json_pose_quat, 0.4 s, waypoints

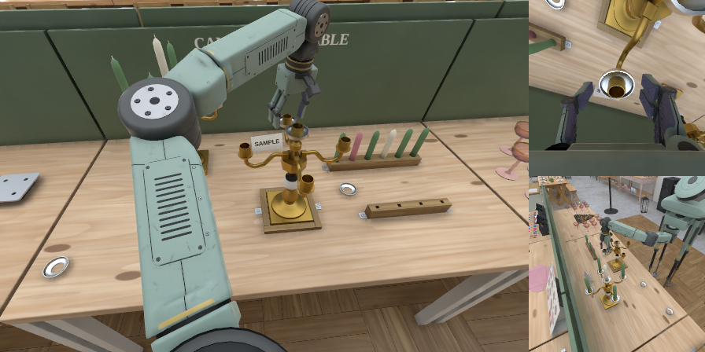R 771 -310 997, 17 3 -99, -12 99 1, 76. Base. Camera 232 -30 1353, 67 -26 -70, -36 -93 0
{"arm": {"position": [0.771, -0.310, 0.997], "rotation": [0.084, -0.058, 0.995, 0.010], "gripper": 0.076}, "base": [0.000, 0.000, 0.000]}

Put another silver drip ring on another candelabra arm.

{"arm": {"position": [0.759, -0.272, 1.037], "rotation": [0.084, -0.066, 0.994, 0.011]}}
